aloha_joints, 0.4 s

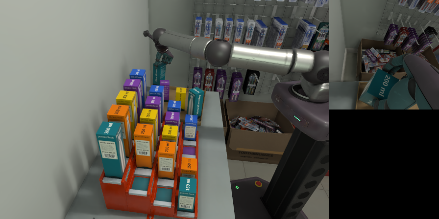R joints 24 87 -79 37 51 66 88, 536 -564 181, 26 -13 -96, -71 -70 -10, 47, tips 15 14 124, 24 77 125, 6 77 125, -10 40 60, -21 39 55. Torso joints 798. Base. Camera 731 596 721, -16 -80 -59, -98 18 1
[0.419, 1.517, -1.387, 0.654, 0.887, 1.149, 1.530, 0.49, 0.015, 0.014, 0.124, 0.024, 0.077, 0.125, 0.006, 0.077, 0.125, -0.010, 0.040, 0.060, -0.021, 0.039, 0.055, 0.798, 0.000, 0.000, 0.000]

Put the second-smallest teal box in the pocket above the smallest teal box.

[0.422, 1.441, -1.405, 0.643, 0.869, 1.218, 1.497, 0.34, 0.016, 0.033, 0.121, 0.023, 0.066, 0.123, 0.006, 0.067, 0.123, -0.010, 0.040, 0.058, -0.021, 0.040, 0.052, 0.798, 0.000, 0.000, 0.000]
